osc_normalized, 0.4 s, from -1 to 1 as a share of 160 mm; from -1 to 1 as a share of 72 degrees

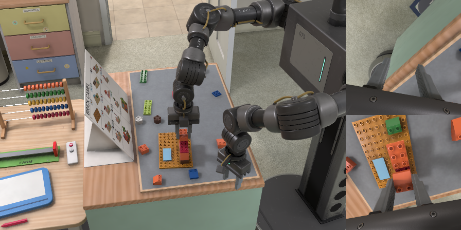R 589 -45 924, 0 0 -100, -95 31 0, 31. L 497 180 874, 0 0 -100, 34 -94 0, 48. Base. Camera 1001 1051 2035, -24 -72 -65, -94 34 -2

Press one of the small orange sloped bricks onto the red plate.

[0.000, 0.004, -0.025, 0.000, 0.000, 0.000, 0.99, 0.000, 0.000, 0.000, 0.000, 0.000, 0.000, 0.13, 0.000, 0.000, 0.000]
